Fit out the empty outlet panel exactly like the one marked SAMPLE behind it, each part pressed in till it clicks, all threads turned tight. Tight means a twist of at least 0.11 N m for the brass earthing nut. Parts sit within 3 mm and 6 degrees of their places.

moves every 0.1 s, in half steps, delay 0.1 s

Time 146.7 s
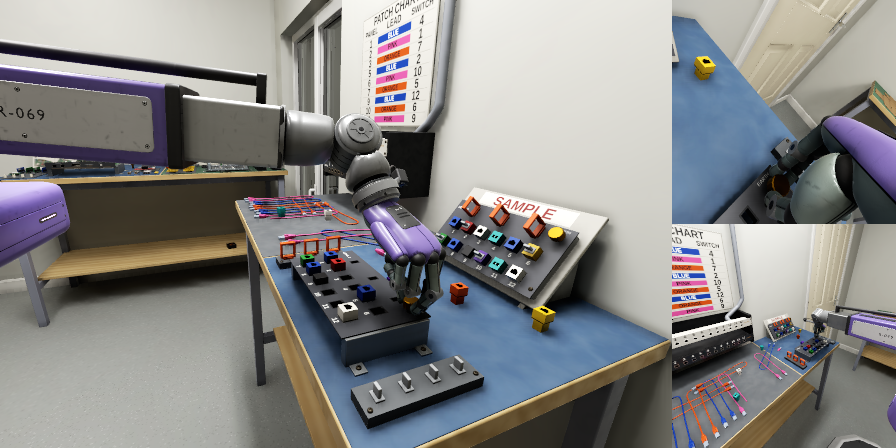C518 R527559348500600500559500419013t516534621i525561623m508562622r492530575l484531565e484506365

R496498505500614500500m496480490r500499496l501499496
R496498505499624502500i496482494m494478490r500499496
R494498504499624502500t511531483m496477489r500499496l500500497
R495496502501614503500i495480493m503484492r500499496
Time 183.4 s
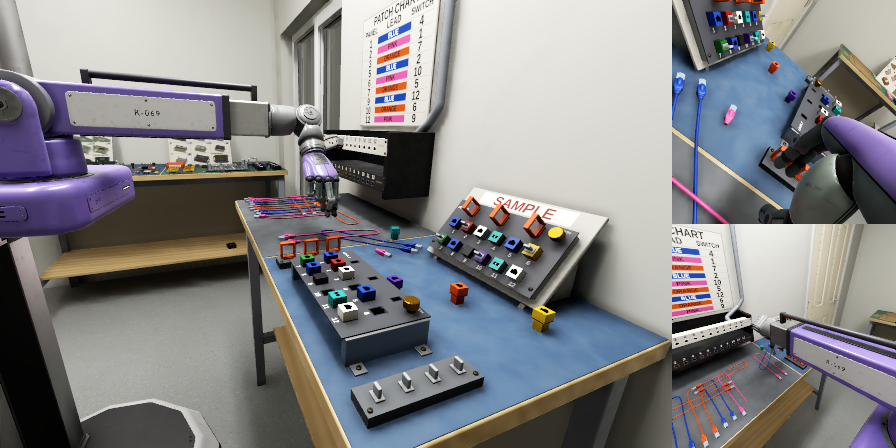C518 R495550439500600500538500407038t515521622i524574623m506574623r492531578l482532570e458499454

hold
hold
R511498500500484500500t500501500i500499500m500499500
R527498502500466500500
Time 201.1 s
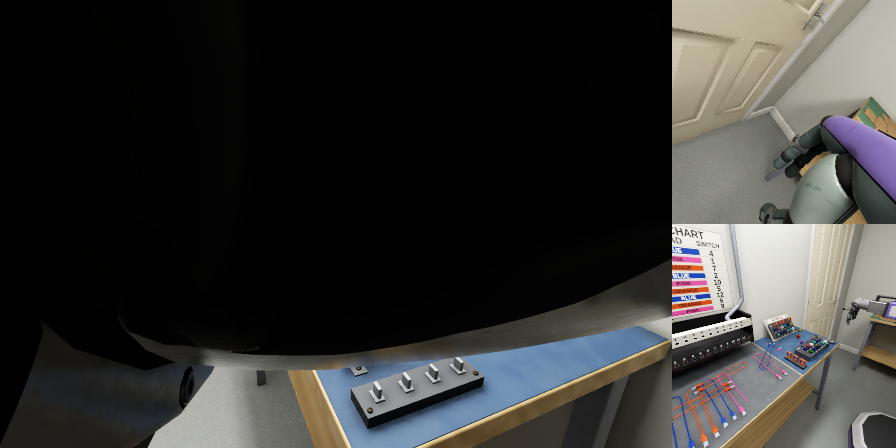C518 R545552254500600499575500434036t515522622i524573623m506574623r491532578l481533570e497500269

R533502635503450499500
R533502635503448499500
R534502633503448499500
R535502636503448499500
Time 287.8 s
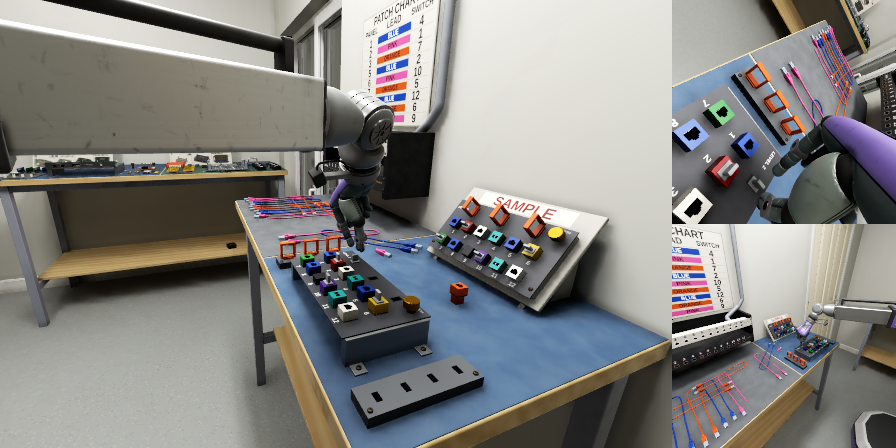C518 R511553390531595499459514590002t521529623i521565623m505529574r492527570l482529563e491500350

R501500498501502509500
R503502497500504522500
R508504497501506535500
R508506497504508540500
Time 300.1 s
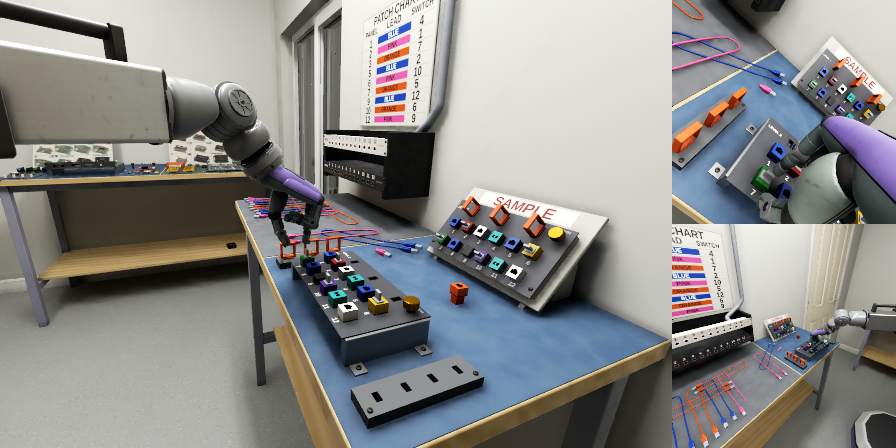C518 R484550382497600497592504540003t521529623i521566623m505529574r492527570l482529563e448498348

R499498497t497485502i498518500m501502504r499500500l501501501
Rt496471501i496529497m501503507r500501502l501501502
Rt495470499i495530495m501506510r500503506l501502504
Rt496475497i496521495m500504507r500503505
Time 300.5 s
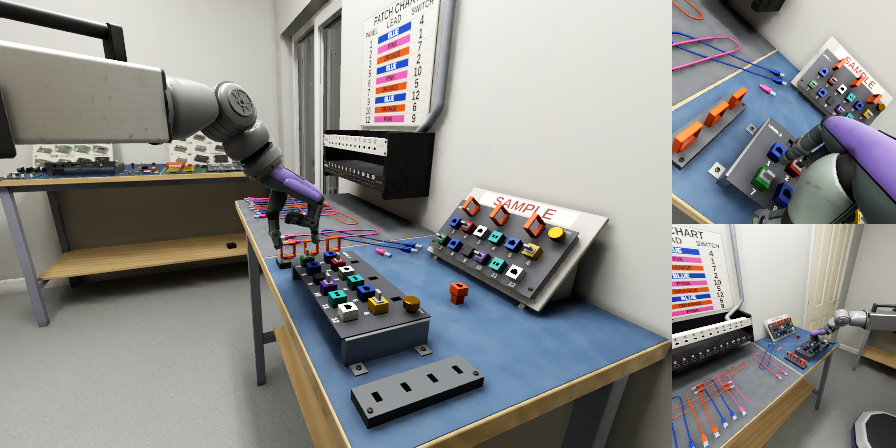C518 R484550382497600497592504540044t517504624i517593622m506532581r492528573l482530565e447498348

Rt498486498i498510497m500504506l500503505
Rl500502504
Rm500502502r500501501
R499498502t500501500i500498501r500501501l500501502
R493498517t500505500i500495502
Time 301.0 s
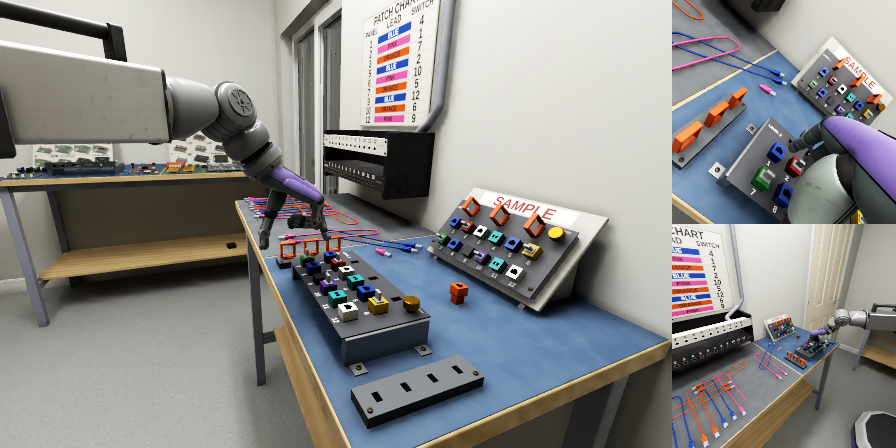C518 R484550382497600497592504540064t515490622i515603619m506536587r492530577l482532569e448498348

R485498539t500509500i500492502
R475500570503502499500t500511499i500491502
R468504593503502497500t500510499i500490502
R469516597504502495500t500510500i500494502
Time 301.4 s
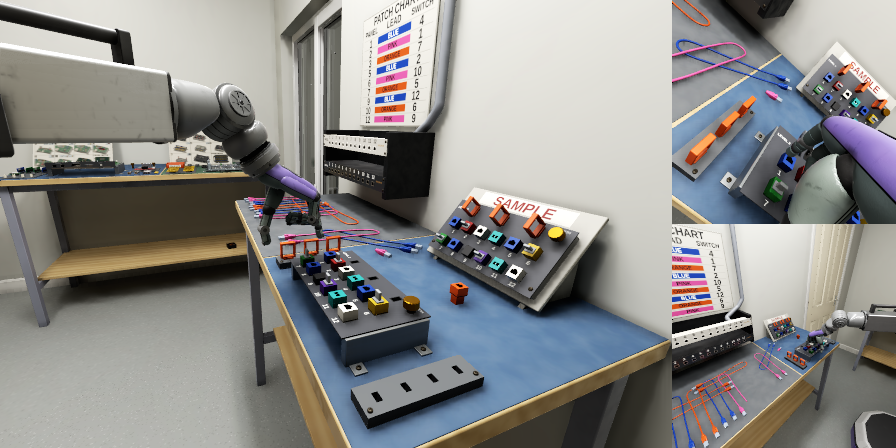C518 R481550392498600498592503539050t515501622i516594621m506536587r492531578l482532570e444499359

R470528587503502497500t500510500i500495501
R479534560t500510500i500494501
R486530535503502499500i499492501
R494516515t500505500i499490500
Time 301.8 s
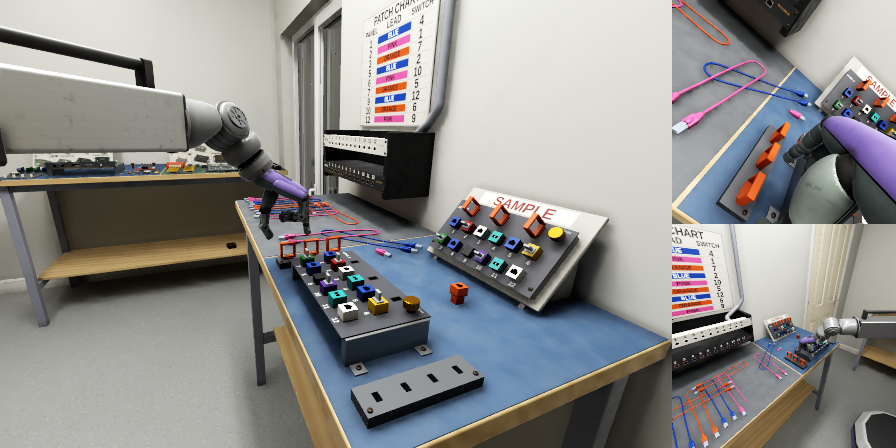C518 R476556407499600499592501538034t515512622i516586623m506536587r492531578l482532570e441504371

R497506503t500504500i500494500
Rt500504500i500497500
Rt500505500i500496500
Rt500499500i500493500
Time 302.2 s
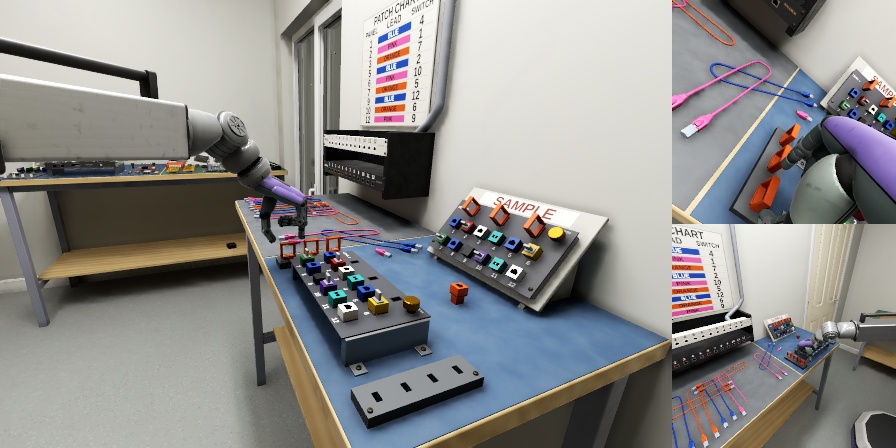C518 R476557409500600500593500538025t515518622i515579623m506536587r492531578l482532570e440505372

Rt500495500i500499500
Rt500498500i500499500
Rt500503500
Rt500504500
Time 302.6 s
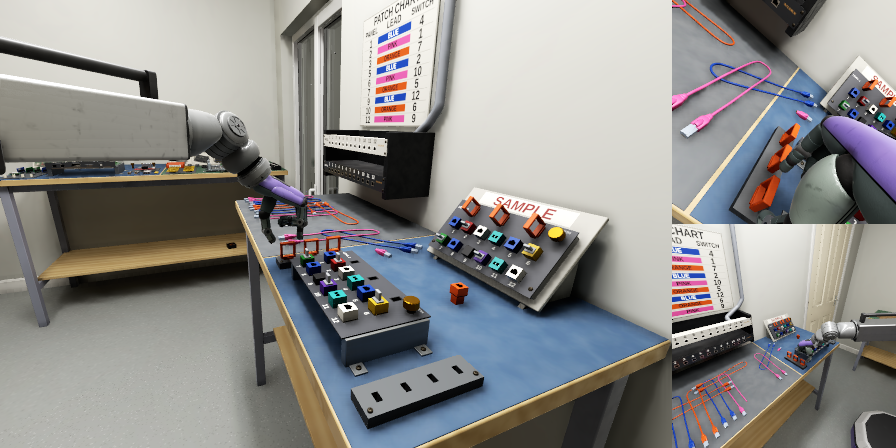C518 R476557409500600500593500538025t515516622i515575623m506537587r492531578l482532570e440505372

Rt500504500
Rt501510498i501488499m500499499r500500499l500500499
Rt502524493i503474494m500498496r500499496l501499497
Rt500500501i500502500m500500501r499500500l500500501
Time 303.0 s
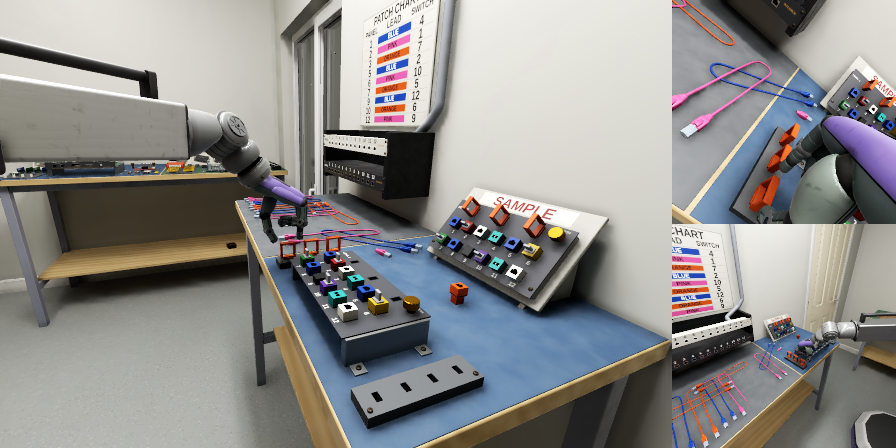C518 R476557409500600500593500538013t516524621i516568623m506536586r492531578l482532570e440505372

R501502498t499493502m500501501
R501510498
R499516497
R499516497t500498500
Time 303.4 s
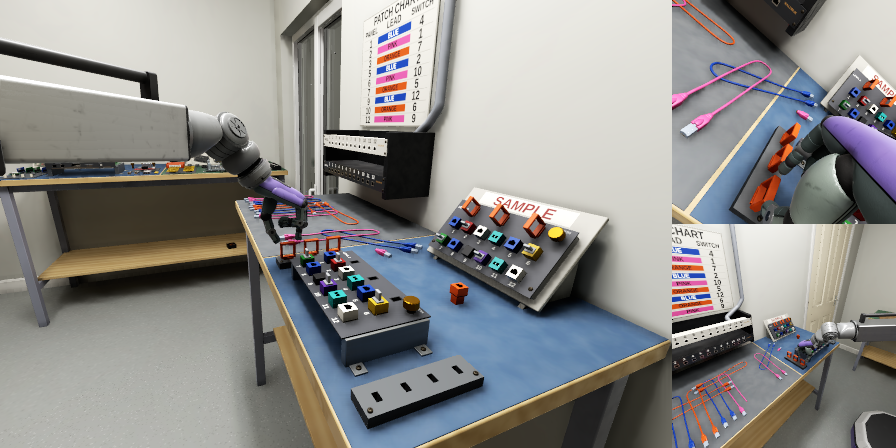C518 R476559409500600500593500538017t515522622i516573623m506537587r491531578l481532570e440507372

R498512499
hold
hold
hold
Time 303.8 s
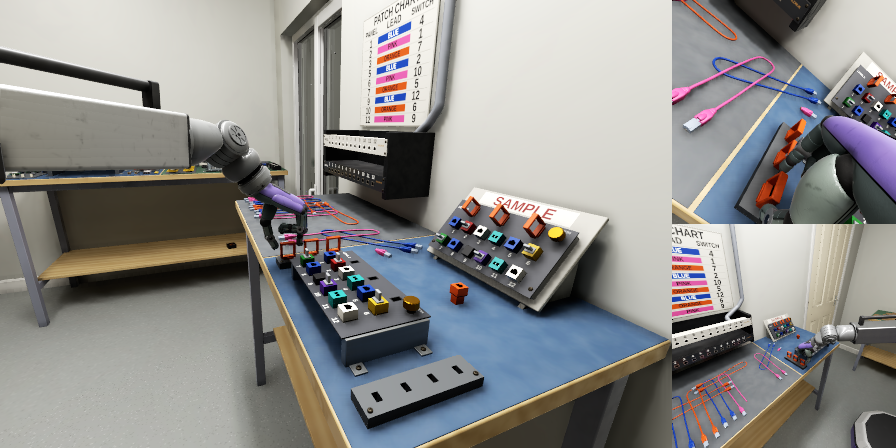C518 R475561409500600500593500538019t515521622i516574623m506537587r491531578l481532570e440508372

R501498496t500504500i499498500
Rt500505500i499496500
Rt500505500
Rt500504500i500495500
Rt501508498i502491499m500499499r500500499l501500500
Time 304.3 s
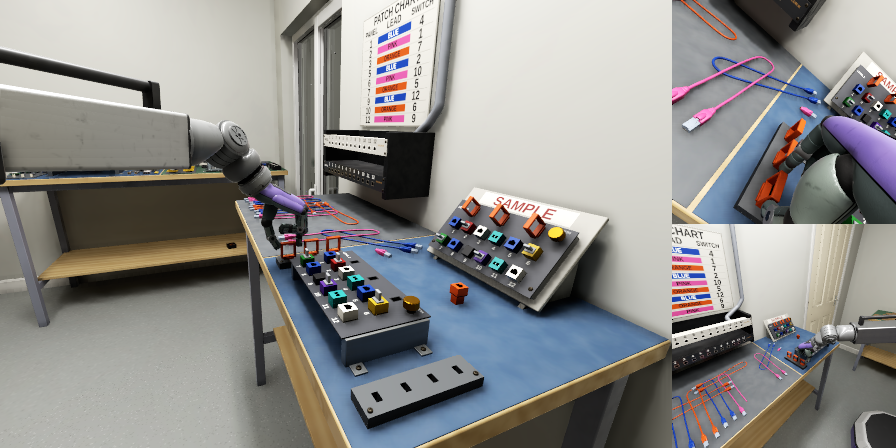C518 R476561409500600500593500538013t515526622i515571623m506537587r491531578l481532570e440508372

R499496497t502524491i504474493m500498496r501499496l501500497
R499492497t505537482i507461485l502499496
R501486498t504535483i506464486m500498496r500499496
R501480498t504535483m500498496r500499496l502500496
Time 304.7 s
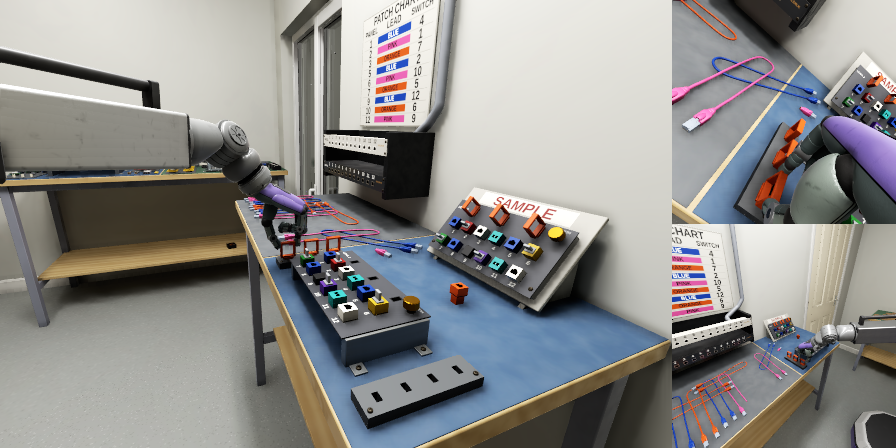C518 R476560409500600500593500538009t515527622i515568623m506535583r492530575l482532567e440508372

R501472496t504533484i506465487m500498496r500499496l502500496
R510458487t504531486i506468489m500499496r500499496l501499496
R520440476t503527489i504471491m500499496r500499496l501499496
R536422458t503524491i504475493m500499496r500499496l500499496
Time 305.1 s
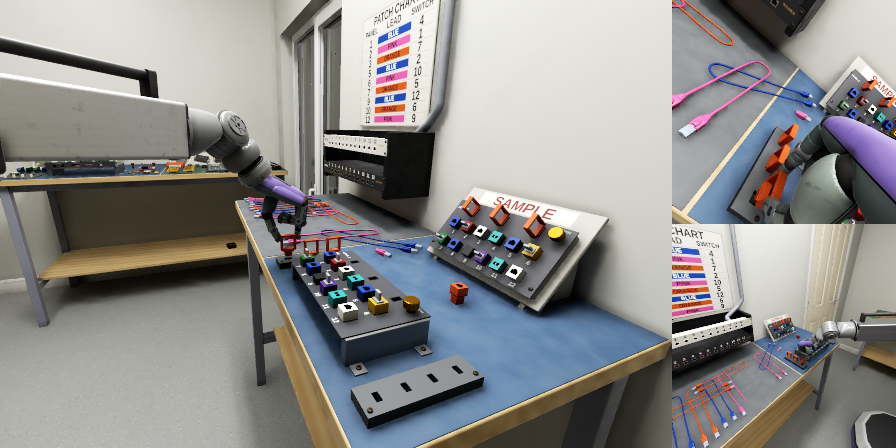C518 R477554407500600500593500538008t515528622i515568623m506533579r492529572l484531562e442501370

R550412444t502522492i504477494m500499496r500499496
R567426427t502519493i503480495m500499496r500499496l500500498
R576448416t502517494i503482496m500499496r500500496l500501498
R583474408m500500496
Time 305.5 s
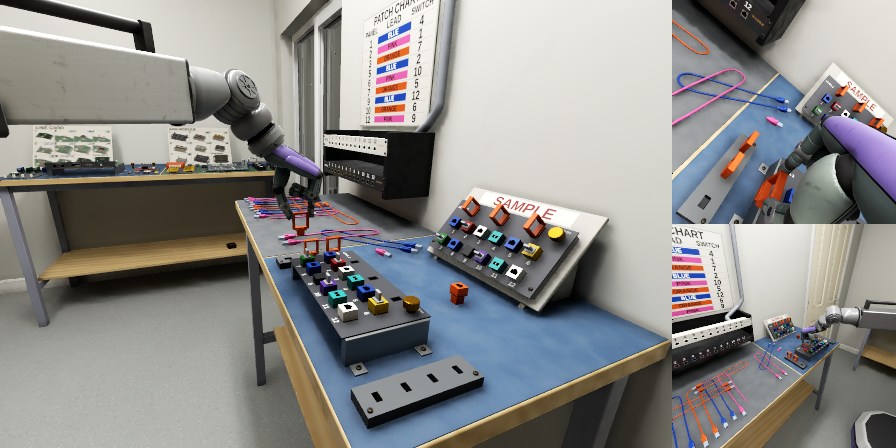C518 R487540396500600500593500538008t515527622i515569623m507532574r492528567l483530558e452490358

R586488405t502521493i504478495r500500497
R589496404t502524491i503474493m500501498r500500497
R587498403t503526490i504472492
R585506404i504473492m500500499r500501498
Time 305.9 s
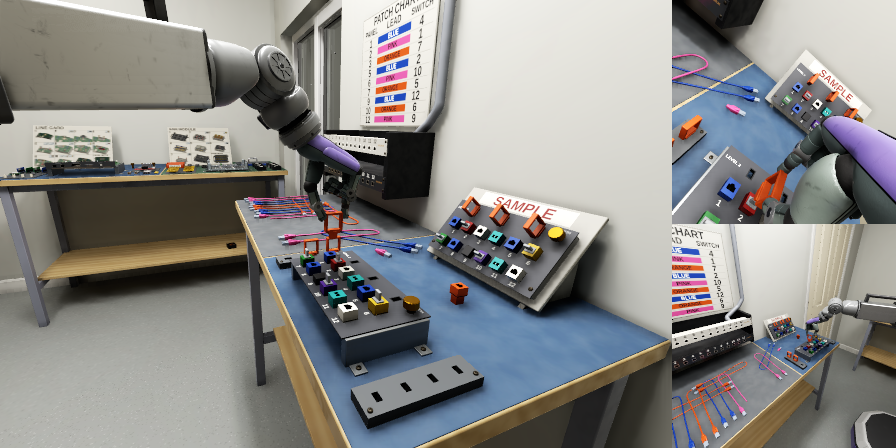C518 R504538378499600500592500538008t515527621i515568623m507532571r492528565l483531557e466489343

R583518408t503524491i504475493
R572538419t503523492
R561554432t503522492i502477494
R540554451i503478494
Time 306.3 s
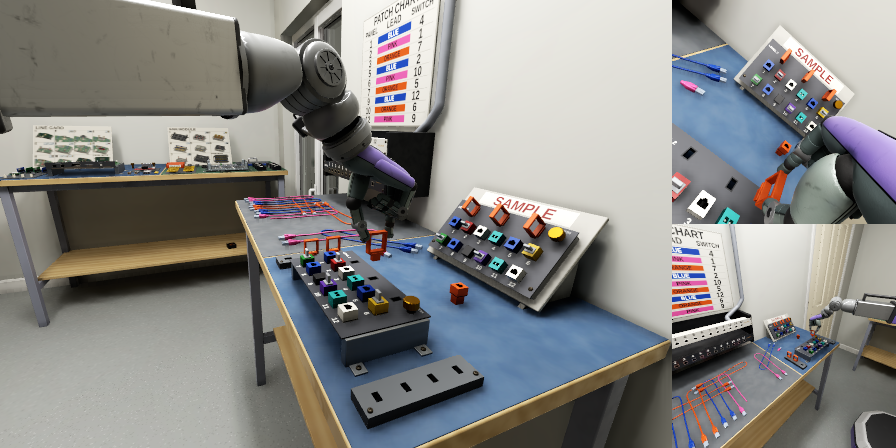C518 R519543362499600500592500538008t515527622i516568623m507532570r492529564l483531557e478494330

R524542471t503521493i503479495
R510522487
Rt502520493i502480495
R499498497
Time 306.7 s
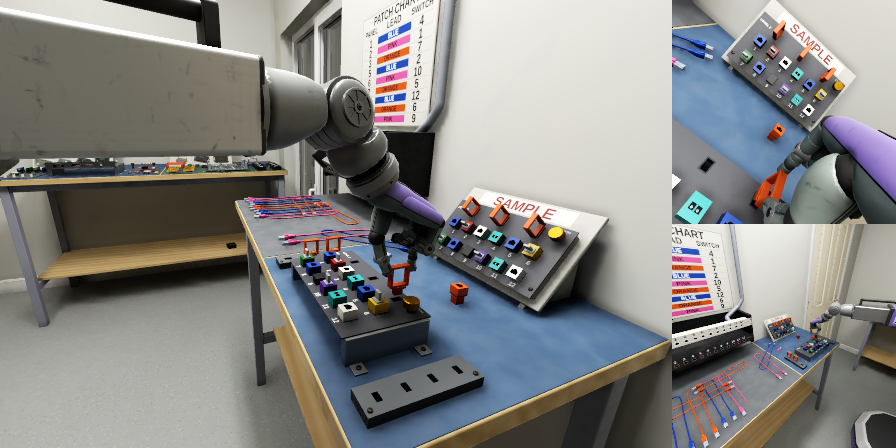C518 R524550357500600500593500538008t516527622i516568623m507532570r492529564l483531557e480499327

Rt502518494i502481495
Rt502519493i503480495
R497500497499498497500t502522492i503478494
R495502496t503527490i505472492
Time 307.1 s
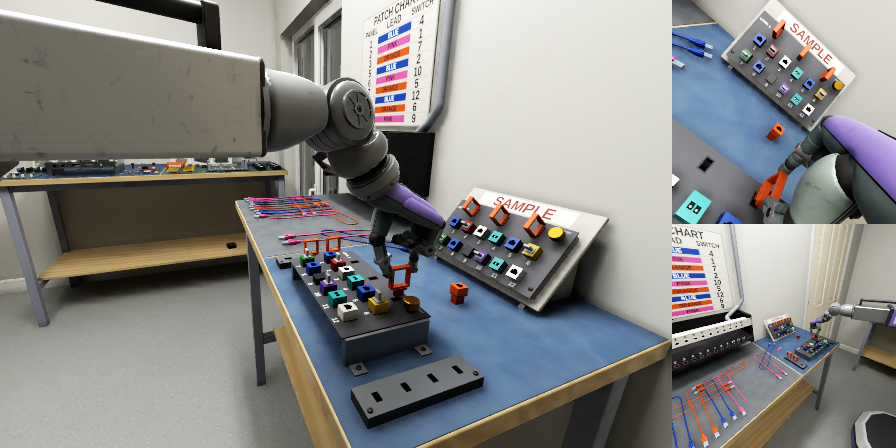C518 R524550357500600500593500538008t516527622i515568623m507532570r492529564l483531557e480500327

R495504496500498496500t503530487i505468489
R497504497t504531487i505467489
R499506497t505530487
R499508497i502469489
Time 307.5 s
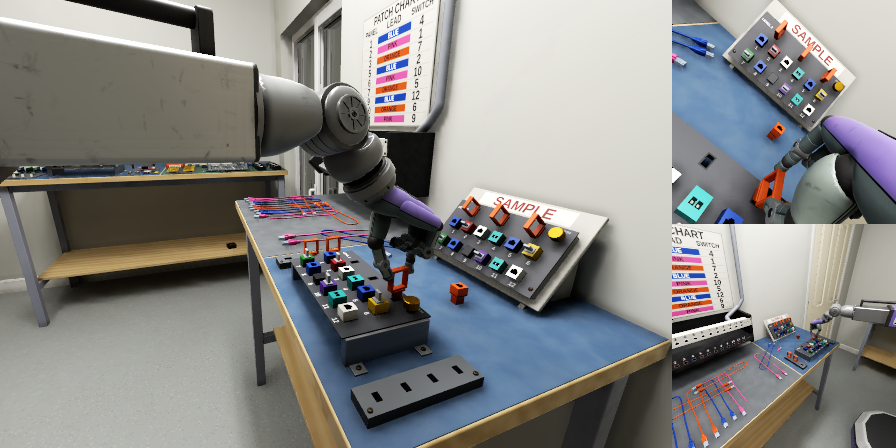C518 R524552356502600500592498539008t514528622i516568623m507532570r492529564l483531557e479501326

R499506497t505528488i505472491
Rt503525491i504475493
Rt503523492i504476494
Rt503522492
Rt503521492i504477494
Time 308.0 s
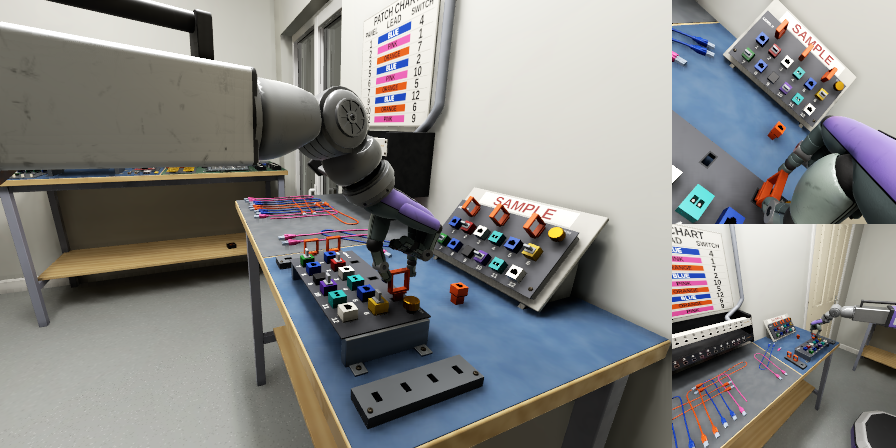C518 R524552356502600500592498539008t516528622i515569623m507532570r492529564l483531557e479501326

Rt502519494i503479495
R501498498t502518494i502480495
R499492497t502519494i502479495
R499492497t502521493i503479495
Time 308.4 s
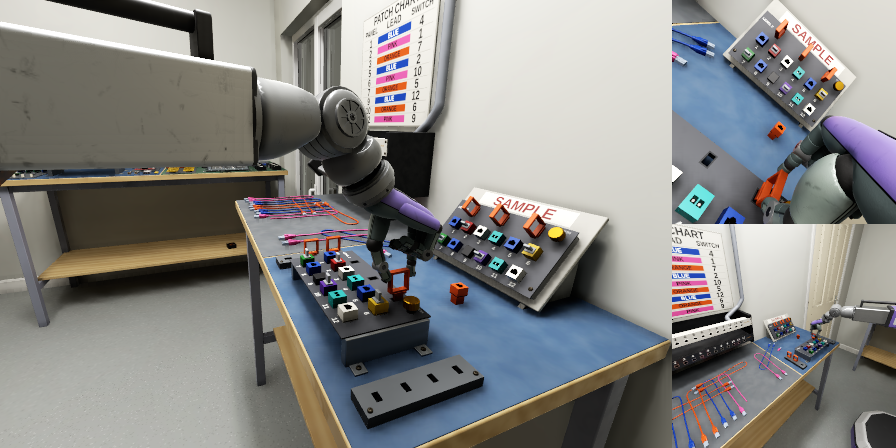C518 R524552356502600500592498539008t516527622i515568623m507532570r492529564l483531557e479501326

R499492497t502523492i503477494
hold
hold
hold
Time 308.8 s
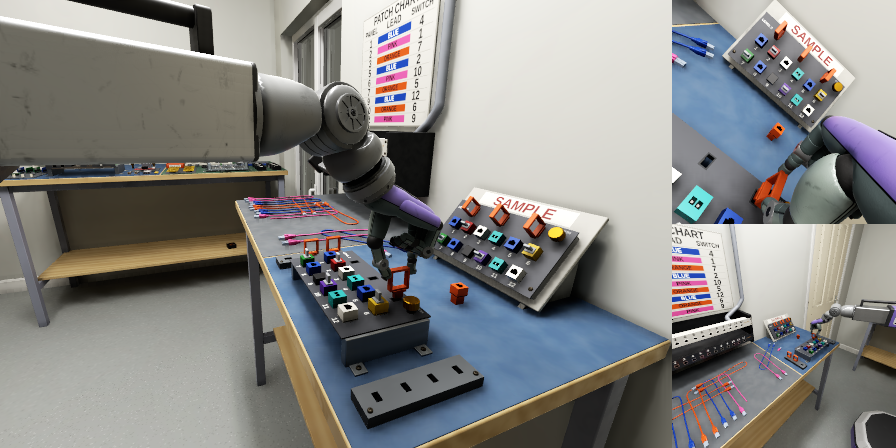C518 R524551356502600500592498539008t516527622i515568623m507532570r492529564l483531557e479500326

R499500497499498504500t502521492i504478494
R501500498498496506500
R501502498
R501502498t502525491i503474493
R499506497t503529488i504470490
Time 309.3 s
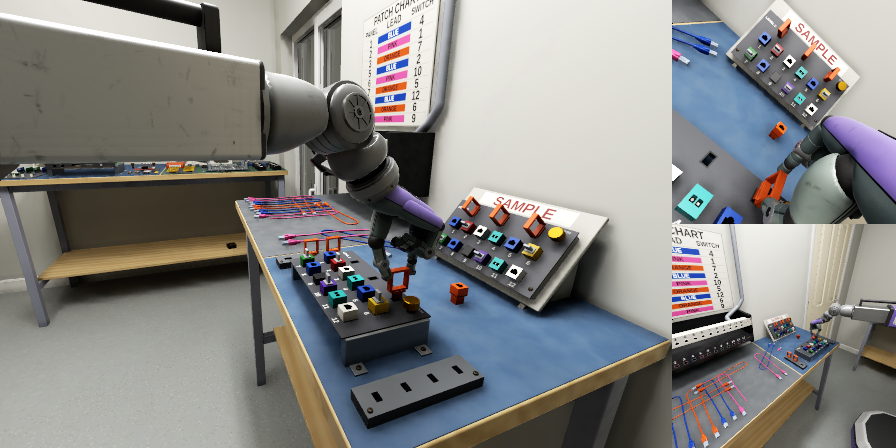C518 R524552356500600498591501541008t516527622i516568623m507532570r492529564l483531557e480500326

R499508497t503531486i505468489
Rt502529488i505470490
Rt502527489i505472491
Rt502526490i503473492
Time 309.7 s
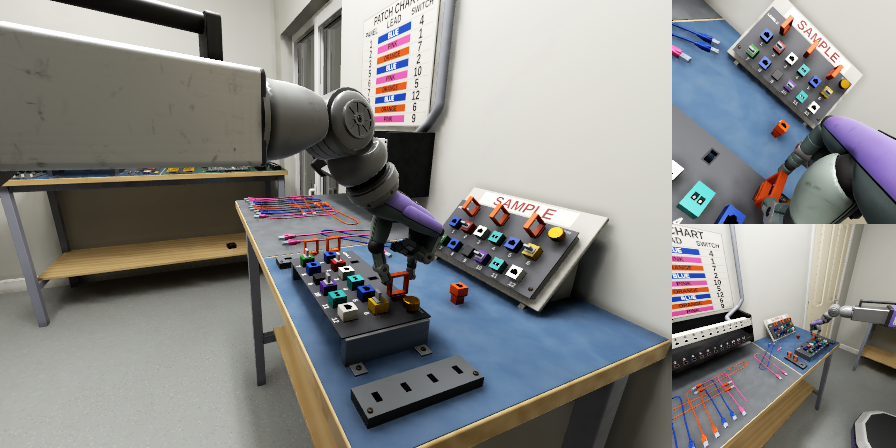C518 R524553356499600498591501541008t516527622i518568623m507532570r492529564l483531557e481501326

Rt502525490i500474492
Rt502524491i502475493
R498500499t501513496i503487497
R499502497t501500500i502500500r500500501
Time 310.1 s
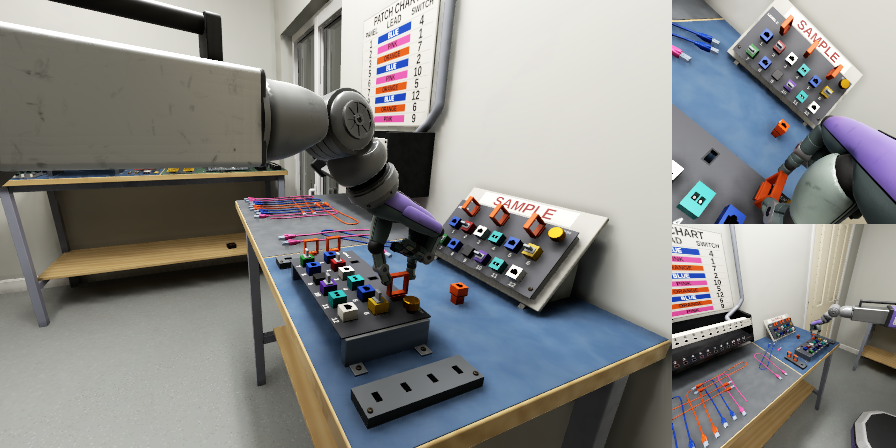C518 R524553356500600498591501541008t516527622i516568623m507532570r492529564l483531557e480501326

R499504497500498500500t500499500r500500501
Rt500499500i501500500r500500499
Ri501500500r500500499
Rt500499500i500501500
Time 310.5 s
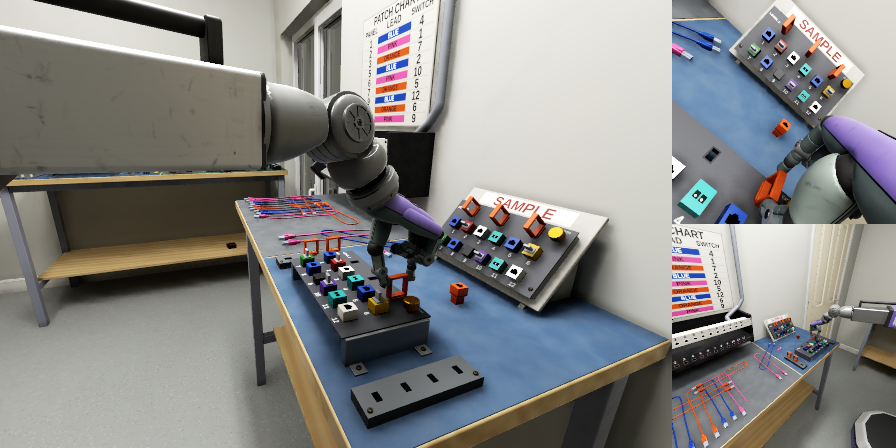C518 R524554356499600498591501541011t517525622i518570623m507532570r492529565l483531557e481502326

R498488499501502498500t500496500i500504500
R498472499503506499500
R496466499504506500500t499496500i499503500m500500504r500500502l500500502
R499478497502504501500t499498500i498501500m500502509r499501507l500499505
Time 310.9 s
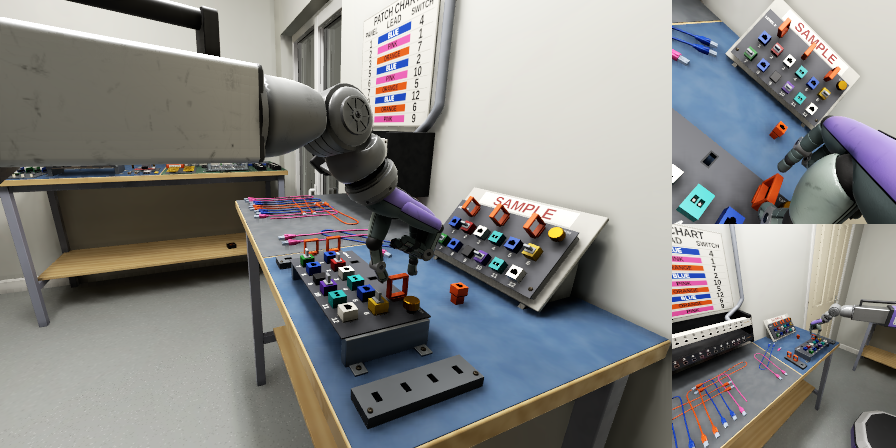C518 R524550356500600500592500539017t516521622i517574623m507532571r493529565l483531557e480499326

R499492497i498500500m500502509r499501505l499501509
Rt499500500m500503509r499500503l500500506
Rm500501503r500501503
Rt499502500i499498500m499502507r500502507l500501507
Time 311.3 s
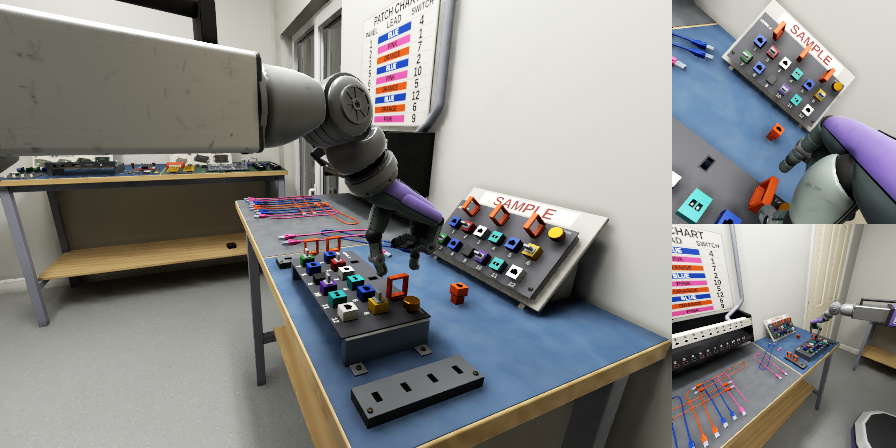C518 R524549356500600500592500538019t515520622i516574623m507535581r492529572l482531564e480498327

R499500497t500505500i500495500
Rt500505500i500494500
R499500497t500505500i500493499m500501502l500501502
R499500497t500504500i500493499
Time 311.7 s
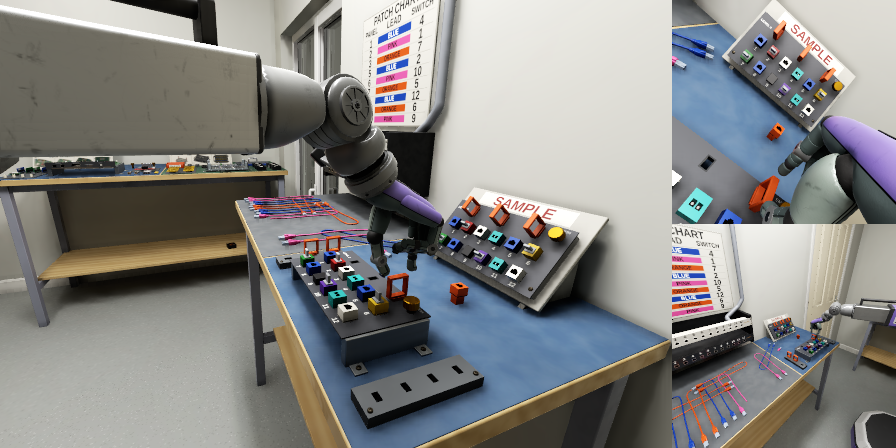C518 R524550356500600500592500538012t515525622i515568623m506536586r492532578l482532570e480499327

Rt500504500
Rt500504500i500499500
Rt500505500
R498500499t500505500
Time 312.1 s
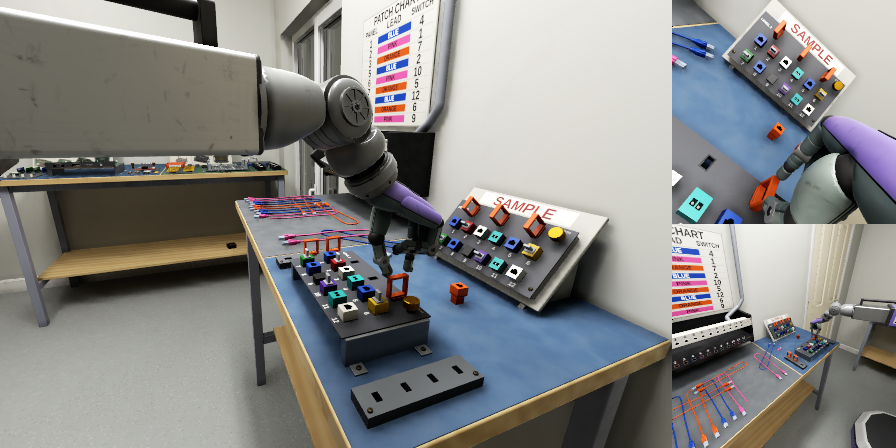C518 R524550356500600500592500538005t515530622i515564622m506537587r492532578l482532570e480499326

Rt500505500i500499500
Rt500505500
Rt499504500
Rt500504500i501496500
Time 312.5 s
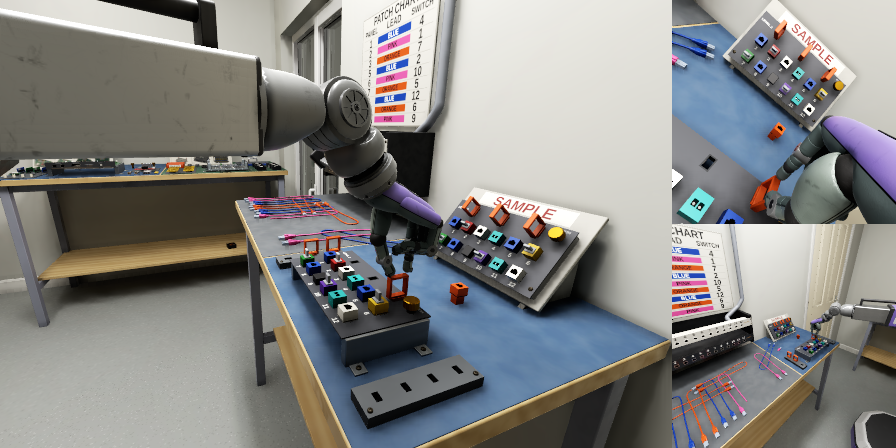C518 R523550357500600500592500538000t515536622i516563622m506537587r492532578l482532570e480499327

R499500497t500505500i501495499
R499502497t500505500
R499508497t500505500i500496499
R501516498t500505500i500499500
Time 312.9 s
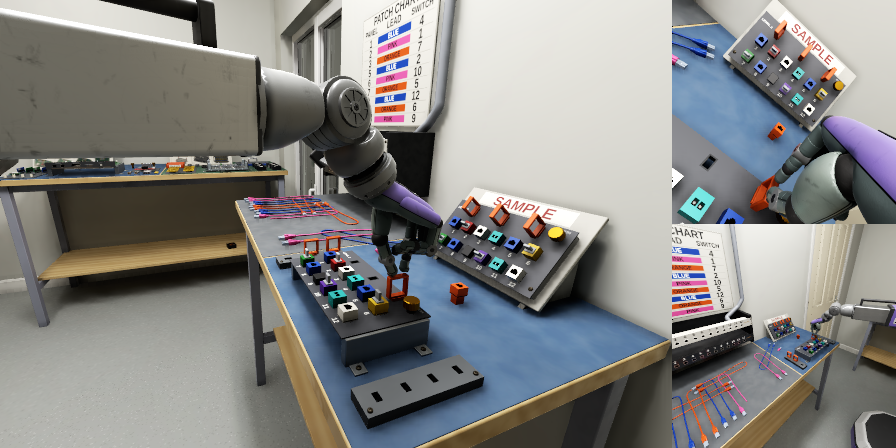C518 R523550356500600500592500538000t516539623i516558621m506537587r492532578l482532570e480499327

R501522496i499505501
R503526497t499504499i500503500
Ri500498499
R504526500i500498500
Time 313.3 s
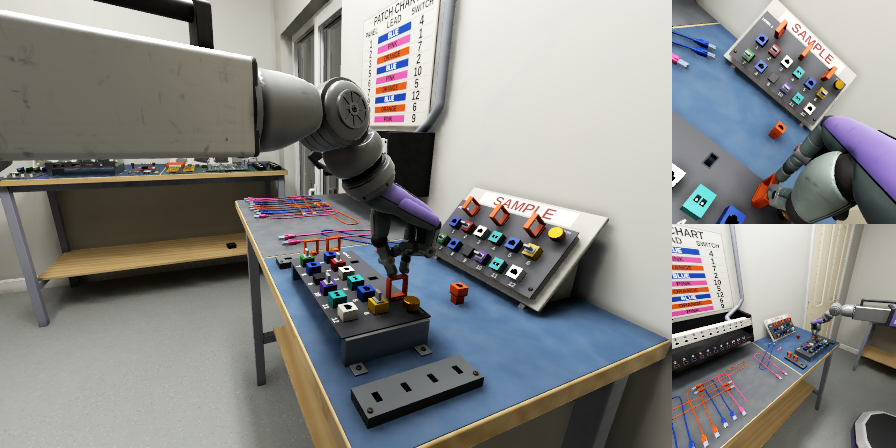C518 R523551356499600500592501538000t516541622i516560621m506537587r492532578l482532570e480500327

Ri499505501
Ri499506501
Ri500501500
R506522500t498492500
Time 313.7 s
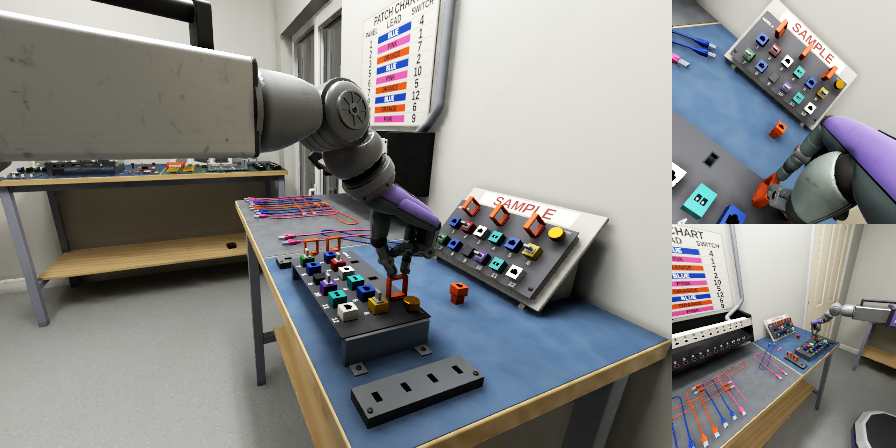C518 R523551356499600500592501538000t516541622i516563622m506537587r492532578l482532570e480500327

R506506500t499487500i500501500
R502488505t498482500i499506501
R483480528t499478500i499509501
R460478558t499483500i499510501
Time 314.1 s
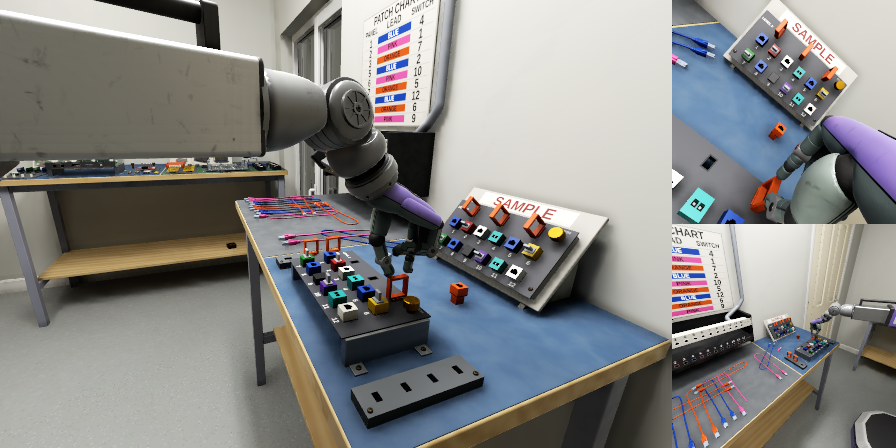C518 R523549358499600500592501538012t515525621i515567623m506537587r492532578l482532570e479498328

R440486588t500494500
R430492608t500501501i500504500
R424496617
R424498618
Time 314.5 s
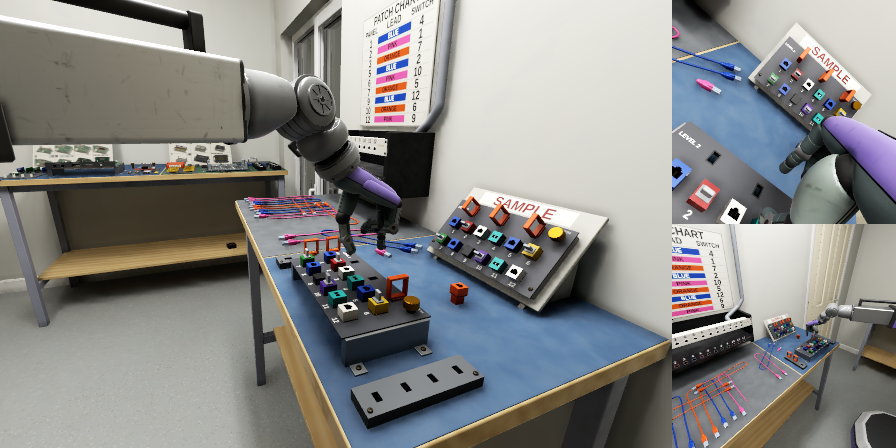C518 R510548378500600499592500538021t514520622i515574623m506537587r492532578l482532570e469497345

R422498618
R421502620
R425516617
R430534608
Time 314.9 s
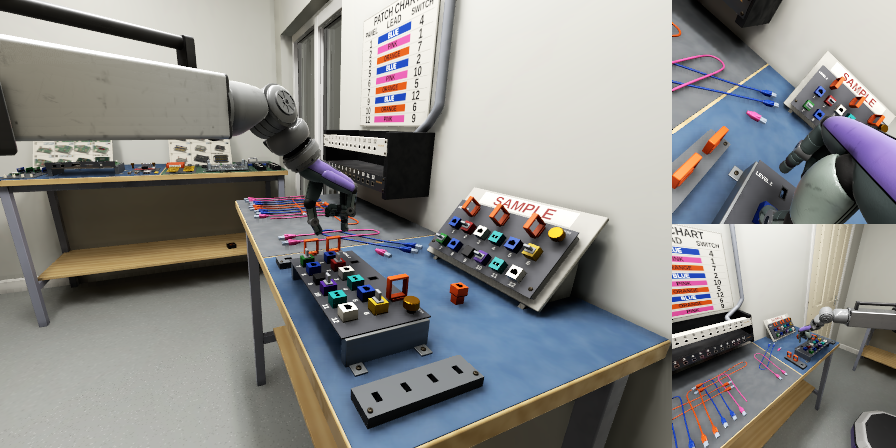C518 R495549401500600499592500538020t514520622i515574623m506537587r492532578l482532570e457498366

R446544582
R467544552
R485538522
R495528507
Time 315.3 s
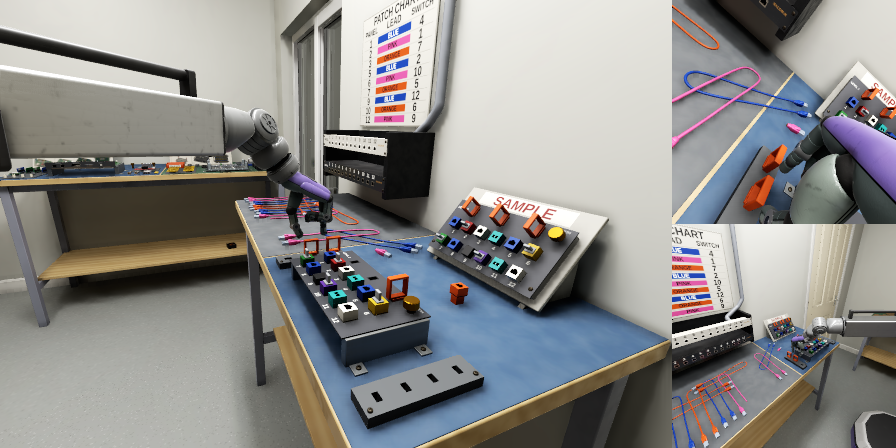C518 R488558414500600499592500538020t515520622i515574623m506537587r492532578l482532570e451505378

R499520497
R499514497
hold
hold
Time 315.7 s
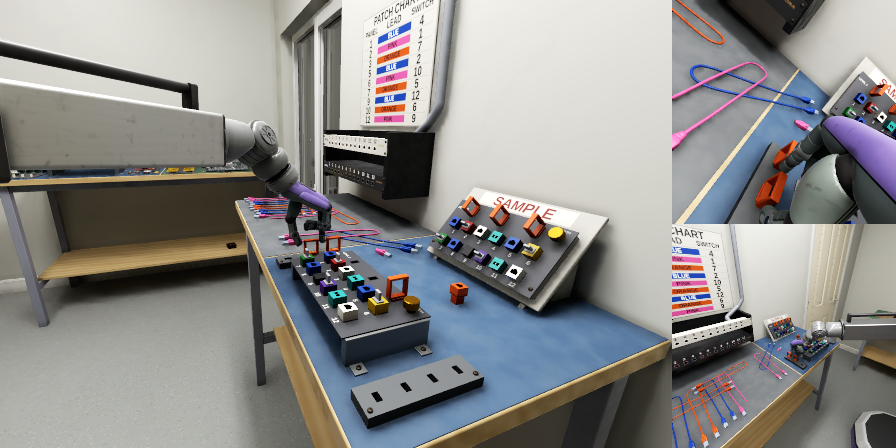C518 R487561414500600500592500538020t515520622i515574623m506537587r492532578l482532570e451508378

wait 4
Rt500502500i500493500
R501498496503500499500t500505500
Rt500505500
Rt500505500
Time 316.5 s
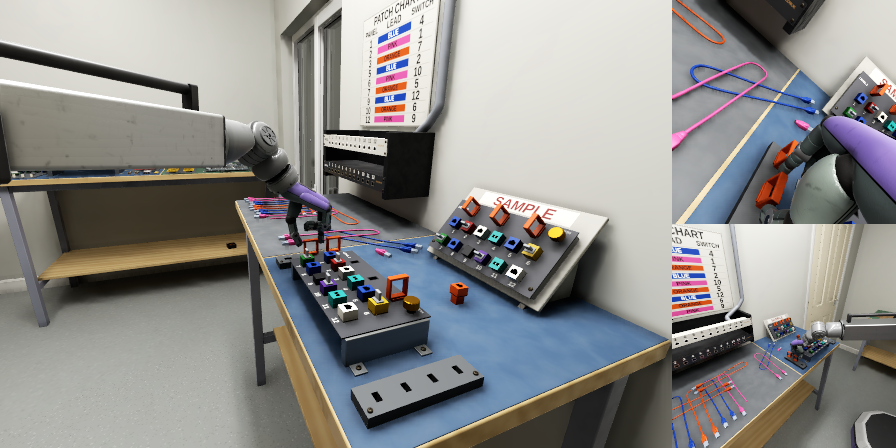C518 R488561414500600500592500538015t515523622i515568623m506537587r492532578l482532570e451509377

R499498497t501507498i501491498
Rt503521493i504476494m500498496r500499496l501500497
R499494497t504532486i507464487l502499496
R499488497t504537483i507462484m500498496r500499496
